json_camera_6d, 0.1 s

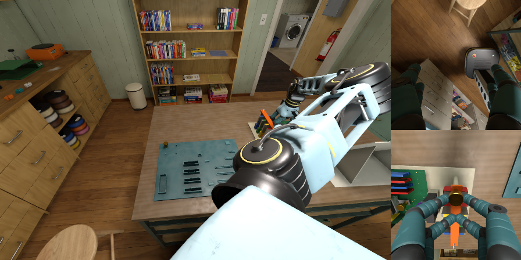R 421 -26 752, -1 66 75, -99 8 -8, 19, tips 18 -17 131, 19 18 131, -19 5 127, -19 -6 127. L -409 470 133, 0 72 70, 58 -57 59, 112, tips 19 66 131, 19 -66 131, -19 -66 131, -19 66 131. Base. Head -55 44. Camera 661, 0 -72 -70
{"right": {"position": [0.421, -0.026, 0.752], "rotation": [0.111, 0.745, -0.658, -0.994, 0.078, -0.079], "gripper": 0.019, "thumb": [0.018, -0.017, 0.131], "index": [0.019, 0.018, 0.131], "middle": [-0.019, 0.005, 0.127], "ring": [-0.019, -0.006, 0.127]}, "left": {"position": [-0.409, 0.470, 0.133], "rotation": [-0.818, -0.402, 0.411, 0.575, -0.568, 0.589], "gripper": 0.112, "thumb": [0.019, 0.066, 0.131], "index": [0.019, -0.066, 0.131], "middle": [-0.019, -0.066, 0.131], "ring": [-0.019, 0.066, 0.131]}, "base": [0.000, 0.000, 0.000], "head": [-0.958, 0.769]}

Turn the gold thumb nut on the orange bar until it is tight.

{"right": {"position": [0.432, -0.025, 0.750], "rotation": [-0.496, 0.663, -0.561, -0.867, -0.347, 0.357], "gripper": 0.004, "thumb": [0.019, -0.006, 0.127], "index": [0.019, -0.003, 0.123], "middle": [-0.019, -0.003, 0.123], "ring": [-0.019, 0.002, 0.123]}, "left": {"position": [-0.409, 0.470, 0.133], "rotation": [-0.818, -0.403, 0.411, 0.575, -0.568, 0.588], "gripper": 0.112, "thumb": [0.019, 0.066, 0.131], "index": [0.019, -0.066, 0.131], "middle": [-0.019, -0.066, 0.131], "ring": [-0.019, 0.066, 0.131]}, "base": [0.000, 0.000, 0.000], "head": [-0.958, 0.769]}
